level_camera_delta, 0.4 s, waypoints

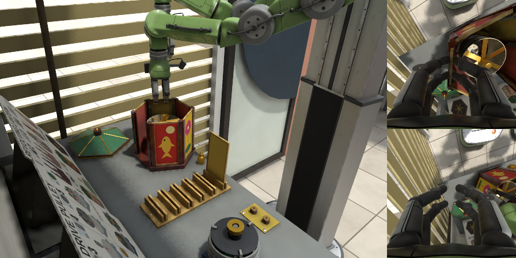R -108 323 1142, 1 100 0, 35 -1 -93, 15, tips 18 -16 147, 18 16 147, -18 16 147, -18 -15 147. L -109 437 967, 0 100 -1, 20 -1 -98, 0, tips 18 7 145, 18 -8 145, -18 -9 145, -18 6 146. Base. Camera 610, 1 50 87, 100 -1 0

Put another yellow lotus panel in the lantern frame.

R500500500500500500499i500499500m500501499r500500500 L500492500500500500505t500503500i500496500m500496500r500503500 B500500500
